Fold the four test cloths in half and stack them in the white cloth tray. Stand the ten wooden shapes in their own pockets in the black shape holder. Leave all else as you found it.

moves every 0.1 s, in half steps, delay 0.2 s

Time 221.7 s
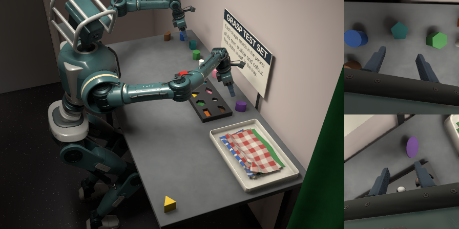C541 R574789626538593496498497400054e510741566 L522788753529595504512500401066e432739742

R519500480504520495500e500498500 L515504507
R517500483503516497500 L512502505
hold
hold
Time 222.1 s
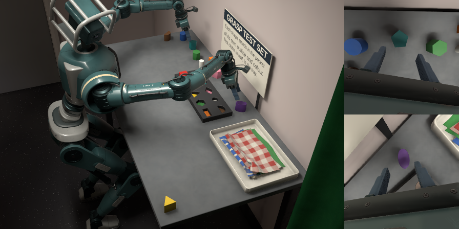C541 R579789621539592492480500402054e510740566 L526789755530595504512500401066e435740740

hold
R503506500 L505506504498502499500
R507514498500502500497 L512514507498504499497
R510524498498502499500 L517524511500504500500
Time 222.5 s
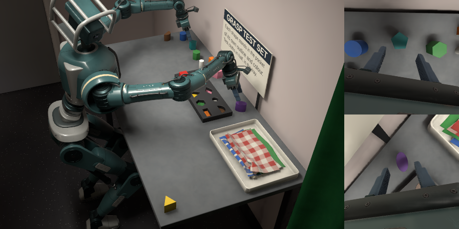C541 R580789621539592491478500402054e510740567 L527789755531595503512500401066e436740740

R510530498498502499497 L521530512500504500500
R510532498 L520532511501504498500
R510530498 L516534508501504498497
R508530496 L511530506
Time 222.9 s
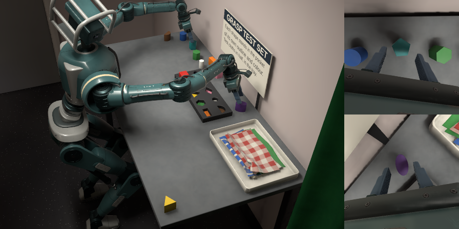C541 R582795620539591490476500403050e510743568 L531795757531595502508500400063e441744737

R505528497 L506528502
R504524498 L504524501500500500500
R503520500 L503520500
R503512500 L503512500e505500497
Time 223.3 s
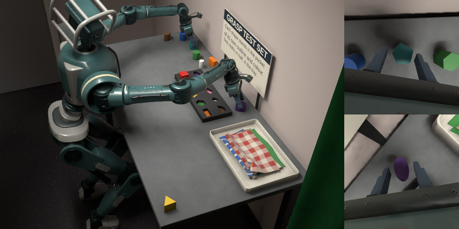C541 R583801620539591490477500403050e510747569 L532801758531595502507500400060e443747736

Le501496498
hold
hold
R500500500500500500460 L500500500500500500460
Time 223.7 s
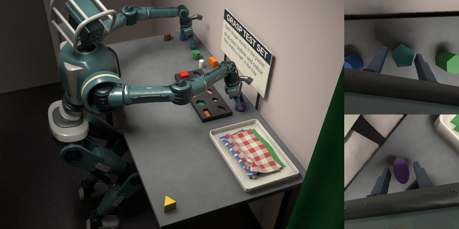C541 R584802620540591491477500403050e510747569 L533802758531595502507500400060e443747735

R500500500500500500460 L500500500500500500460
R500500500500500500460 L500500500500500500460
R500500500500500500464 L500500500500500500460
L500500500500500500490
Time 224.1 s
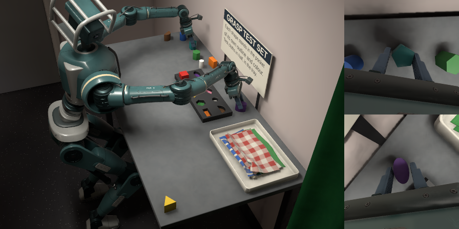C541 R584802620540591490477500403032e510747569 L533802758531595502507500400042e443747735

L500500500500500500490
L500500500500500500490
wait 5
R500488500
R500474500
R500456500
R499446502
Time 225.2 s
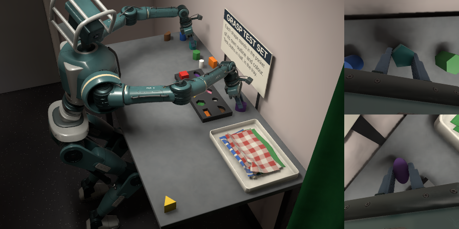C541 R584801620540591490477500403028e510746569 L533802758531595502507500400041e443747735

R498438506500498500500e494466501
R494440511500492500500e496468499
R487452523500478500500e496476492
R476470535500468500500e497482487
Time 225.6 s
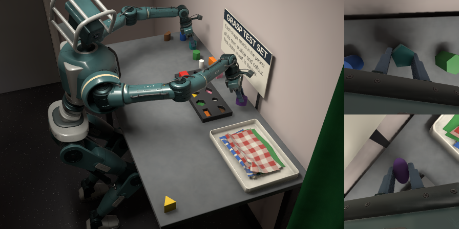C541 R583789620540591491478500403028e510740569 L533802758531595502507500400041e443747735

R473484542500462500500
R472496544500460500500
R472500544500460500500 L500500500
R472500544500462500500
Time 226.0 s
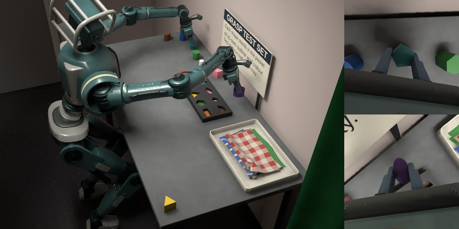C541 R578784627541591500501500400028e510738567 L533802758531595502507500400041e443747735

R472500544502462501500
R470502545502460501500
R470500543502460501500
R469500544500460500500
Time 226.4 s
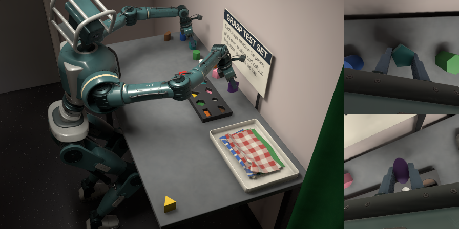C541 R572784636539591511528500404028e510739566 L533802758531595502507500400041e443747735

R470498543500462500500
R469500544500462500500e499500507
R469500544500462500500e500502510
R469500544500460500500e500502513
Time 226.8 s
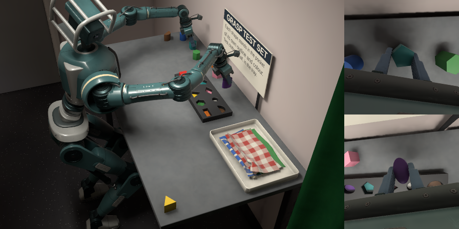C541 R565784645534591522554500416028e510740567 L533802758531595502507500400041e443747735

R467500543500460500500
R468500541502460501500
R467500543502460501500
R468500541501462498500
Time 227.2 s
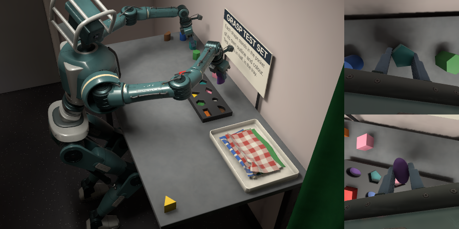C541 R559784654527592530576499435028e510741570 L533802758531595502507500400041e443747735

R468498541501462498500
R468500541500462500500
R467500543500462500500
R466500542500460500500
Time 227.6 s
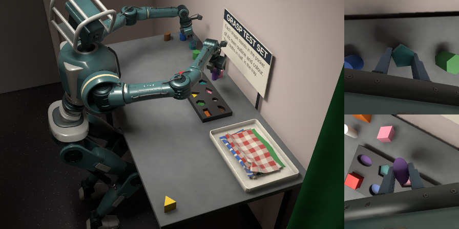C541 R552784662517591537591499458028e510743575 L533802758531595502507500400041e443747735

R467500540500460500500
R467500540500462500500e493500533
R467500540502462501500e492498535
R468498539500462500500
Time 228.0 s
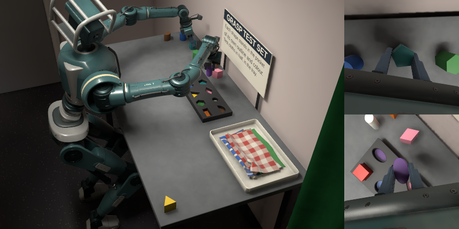C541 R545784671506592540599499486028e509744582 L533802758531595502507500400041e443747735

R465500539500460500500
R465500539501460498500
R467508537500462500500
R469516537500464500500
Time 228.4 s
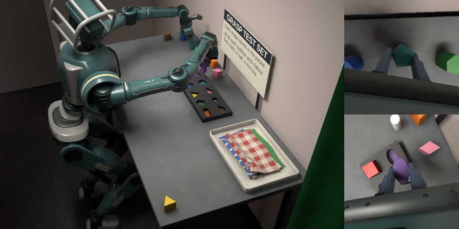C541 R537784679495592540599500514028e507745591 L533802758531595502508500400041e443747735

R478530526500474500500
R490540512
R499540502500496500500
R499530502
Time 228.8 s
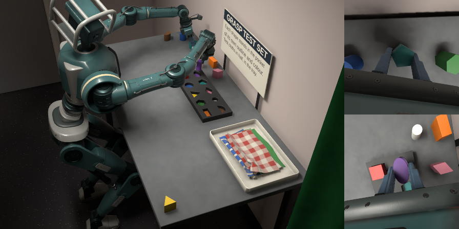C541 R532788685486592537594500535028e504748598 L533802758531595502507500400041e443747735

R500518500
R500506500
hold
hold
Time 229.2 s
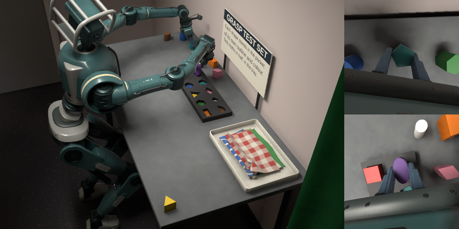C541 R532794685486592537593500536028e504750598 L533802758531595502507500400041e443747735

R500502500
R499504502
R499508504501502498500
R498510506
R499512502
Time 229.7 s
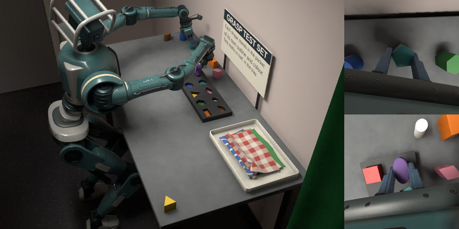C541 R532795686486592538593499536028e504751598 L533802758531595502507500400041e443747735

R499510502
R500510500
R500510500
R500514500
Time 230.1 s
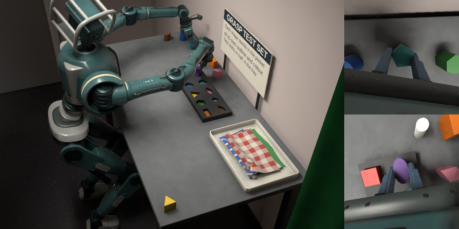C541 R531796686486592538593499536028e504752598 L533802758531595502507500400041e443747735

R500494500
hold
hold
hold
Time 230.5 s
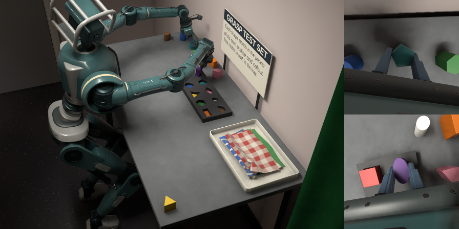C541 R531796686487592538593499536028e504752598 L533802758531595502507500400041e443747735

hold
hold
R502500501
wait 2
R500502500
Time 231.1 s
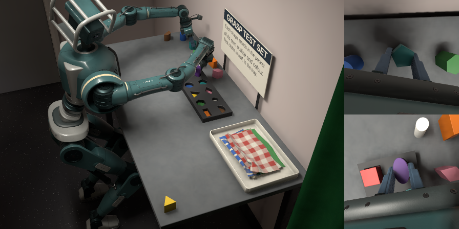C541 R532796686486592538593499536028e504752598 L533802758531595502507500400041e443747735

R500504500
R500508500
R500510500
R500508500
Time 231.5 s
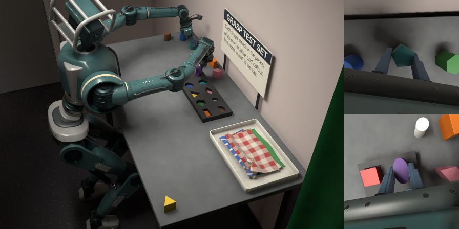C541 R532797686487592538593499536028e504753598 L533802758531595502507500400041e443747735

R500508500
R500510500
R500512500
R500512500
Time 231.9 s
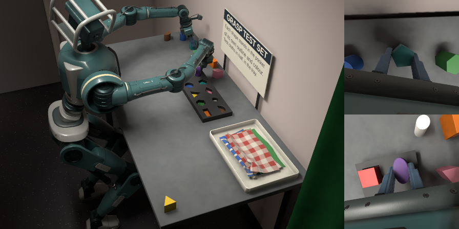C541 R532799686487592538593499536028e504754598 L533802758531595502507500400041e443747735

R500510500
R500510500
R500512500
R500500500
hold
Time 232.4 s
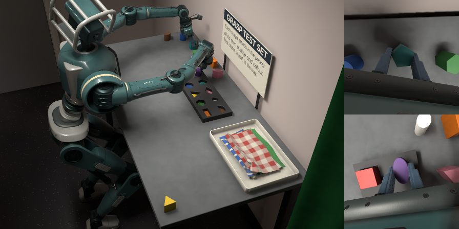C541 R531800686487591538593499536028e504754598 L533802758532595502507500400041e443747735

hold
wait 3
R500500500500500500514
hold
hold
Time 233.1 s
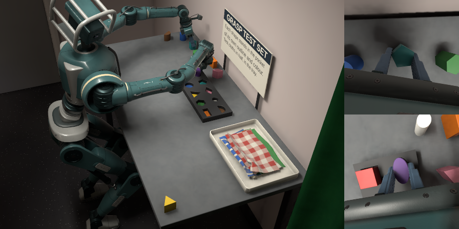C541 R532800686487592538593499536031e504754598 L533802758531595502507500400041e443747735

hold
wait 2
R500490500 L500488500
R500478500 L500474500
R500460500 L500456500
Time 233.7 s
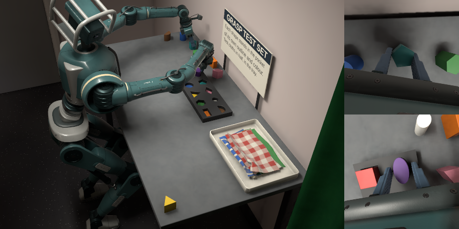C541 R532800686487592538593499536042e504754598 L533802758531595502507500400041e443747735

R500450500 L500446500
R499442492499502502500 L501438496
R496444476499506502500 L502438488
R493460442496512502500 L503456471
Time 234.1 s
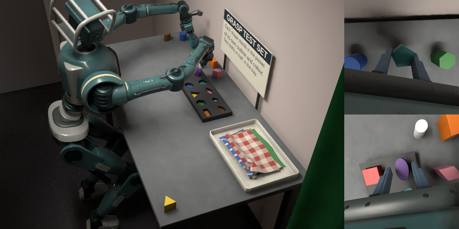C541 R532792686487592538594499535042e504749598 L533793758532595502508500400041e443743735

R487480412495518503503e531492396 L504476457
R482494392493522505500e526496377 L507492451
R480500385493524505504e516498373 L506498448
R482502384492524504500 L505502447e497492500
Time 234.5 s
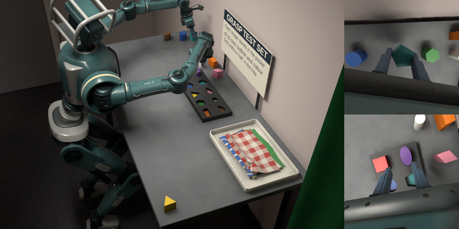C541 R530785672489593536597501526045e510747579 L533785751531595502507500400041e442739735

R482500387492524504500 L505498447e498486499
R480500385491524505500 L505496447
R479502384492524506503 L506502445500502500500
R482500384492526506500 L506500445
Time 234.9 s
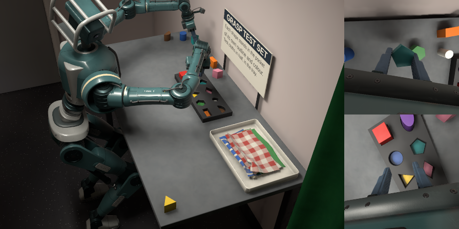C541 R527784652494594534599503510047e510746560 L534785742531595503508500400041e442737735

R482502384492526504500 L506498445
R482502384492524504500 L505498447
R482502384492524504503 L505500447
R480500383492524506500 L505500447
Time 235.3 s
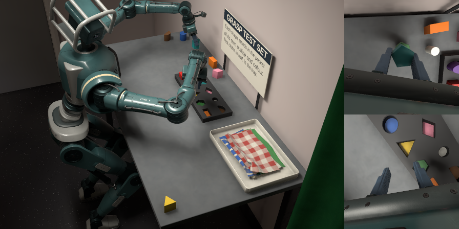C541 R523785625498595530599506489050e503747534 L536785729531595502507500400041e444736734

R480500383492524506500 L506500445e510492488
R480500383492524504500 L506500445499502502500e513490485
R480500385492524504504 L505498447e513490485
R480500385492524504500 L505500447e513494485
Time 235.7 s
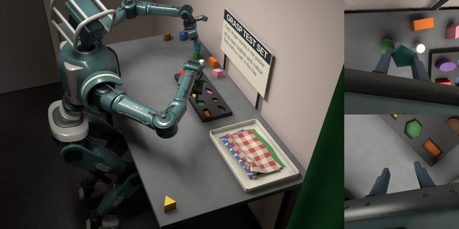C541 R519785601499597525596508472053e490748515 L537785718531595502507500400041e446735731

R482500384493524505500 L505500447e513494485
R480500383493524505500 L506500445
R479500384492526504503 L506498445
R479500384492524504500 L506500445
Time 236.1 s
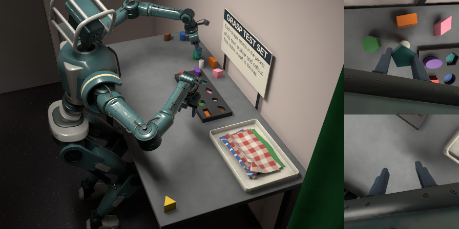C541 R516785577502598521589508455057e473748501 L538785707531595502506500400041e449734728

R480500385492524504500 L506500448
R480500385492524504500 L505500447
R479500384492526504503e422506475 L505500447
R479500384492524504500e426512483 L505500447e515492476
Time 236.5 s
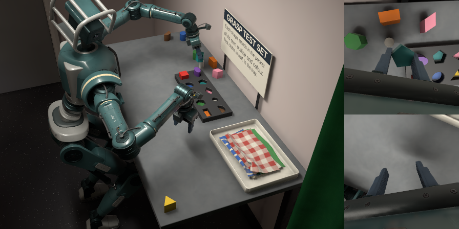C541 R512785553502599515579507440060e455748493 L539785696531595502506500400041e453733723

R479500384492524504500 L506498445498502499500e516490474
R479500384492524504500 L506498445
R480500383492526504503 L506500445
R480500385492524504500 L505500447
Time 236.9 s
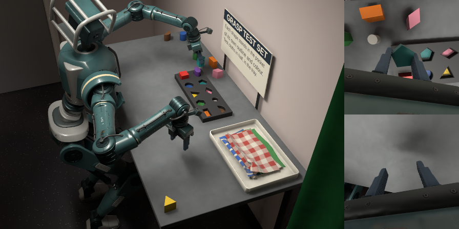C541 R508785529502600509567505426063e440750490 L540785685531595501505499400041e457732718

R479500384492524504500e455486502 L505500447
R479500387492524504500e460478501 L505500447
R481500388492524504500e465470502 L505502450
R482506402493518502500 L505506463
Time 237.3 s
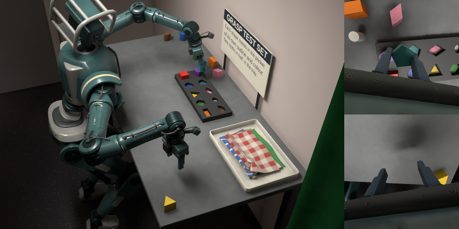C541 R504785505501600504553503415066e430748490 L541785674531595501505499400041e460732712

R482512418494512501503 L503512477
R487518435 L500518490
R489520447 L500518497
R491518461 L500516500
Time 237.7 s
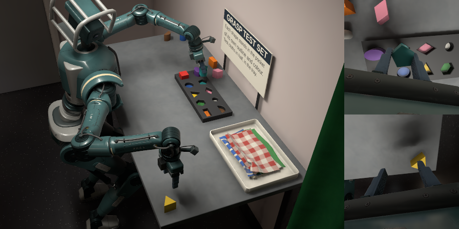C541 R502786487500600501543501410069e427745490 L542786667531595501505499400041e462732708

R492514472 L500514500
R497508485
R499502494
hold
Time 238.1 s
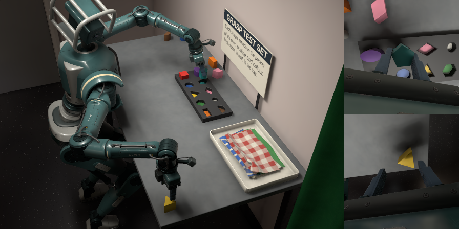C541 R499790478500600501543501410069e425745490 L542790666531595501505499400041e463734708

hold
R501512498498502499497 L501504498500502500500
R501526496498502499495 L503510497
R501536496 L501516496502504501500
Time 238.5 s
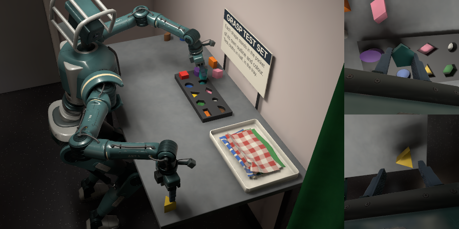C541 R500791478500600500543500410067e425745490 L542790666531595501505499400041e463734708

R501540496 L501518496502504501500
R500540497 L501518498
R500536497500500500496 L500516500
R498530499 L500512500
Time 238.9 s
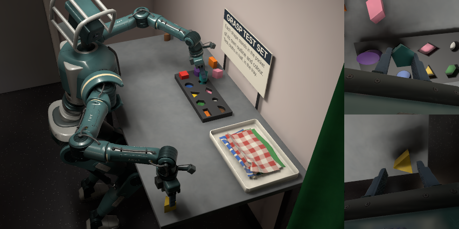C541 R500799477500600500542500409064e425745490 L542794666531595501503500400041e464736708

R500524500 L500510500
R500514500
L500502500
hold
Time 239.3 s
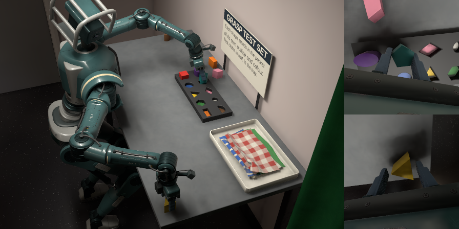C541 R500804477500600500542500409060e425745490 L543796666531595501503500400041e464737708

R500500500
R500500500500502500460
R500500500499502502460
R500500500500500500460
R500500500500498500460
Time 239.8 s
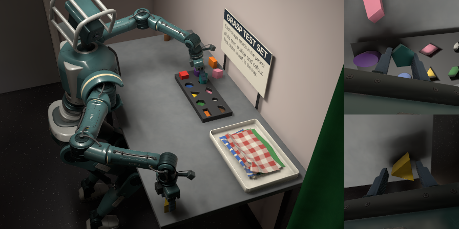C541 R500804477500600500542500409050e425745490 L543796666531595501503500400041e464737708

R500500500500500500460
R500500500500500500490
R500500500500500500490
R500500500500500500490
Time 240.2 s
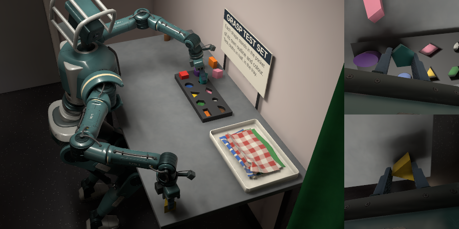C541 R500804477500600500542500409041e425745490 L543796666531595501503500400041e464737708

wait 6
L499500502
L499502502
L500504500
L498506499
L500508500
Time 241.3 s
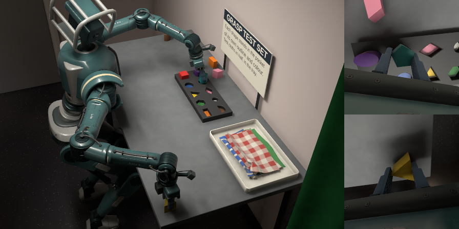C541 R500804477500600500542500409041e425745490 L542796666531595501503500400041e464737708

L500508500
L500510500
L500514500
L500514500
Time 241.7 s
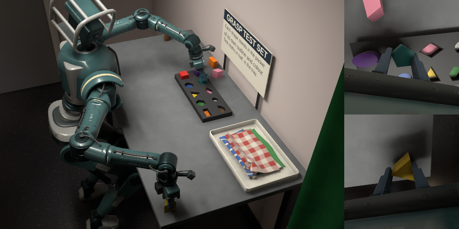C541 R500804477500600500542500409041e425745490 L542797666531595501503500400041e464738708

L500510500
L500510500
L500510500
L500510500e498496499
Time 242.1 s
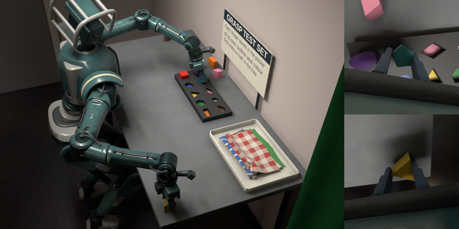C541 R500804477500600500542500409041e425745490 L542800666531595501503500400041e464739708

L500510500
L500510500
L500500500500500500500
hold
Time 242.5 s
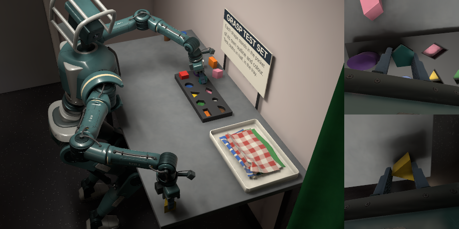C541 R500804477500600500542500409041e425746490 L542801666531595501503500400041e464739708

hold
hold
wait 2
L500502500499500502514
hold
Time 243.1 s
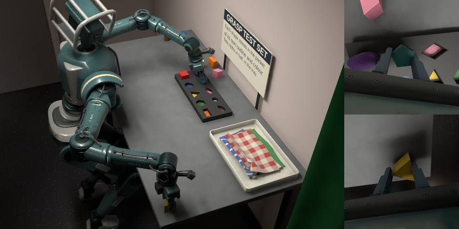C541 R500804477500600500542500409041e425746490 L542801666531595501503500400041e464739708

hold
hold
hold
hold
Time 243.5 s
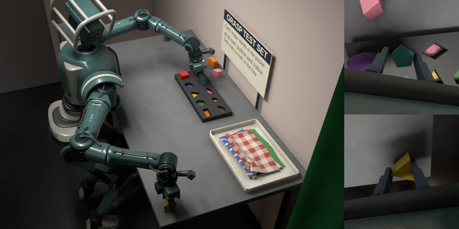C541 R500804477500600500542500409041e425746490 L542801666531595500503499400055e464739708

L502488501
L502474501
L500458500
L500450503
L500444516501502498500
L498448534500504497500
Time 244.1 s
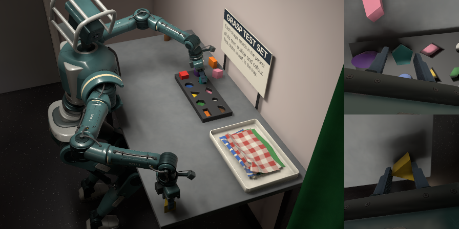C541 R500804477500600500542500409041e425746490 L542795666531595500503499400055e463736708

L496468559501504496500
L493488577499506494497e465492554
L493502587499506494500
L493502590501508493500
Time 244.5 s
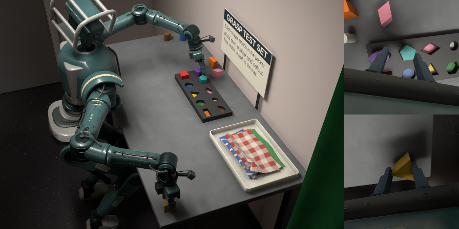C541 R500804477500600500542500409041e425746490 L542786674533594500500500400054e458733716

L493502587501508493500
L493502587501506493500
L495504581499506494500
L496504571501506496500e469504531
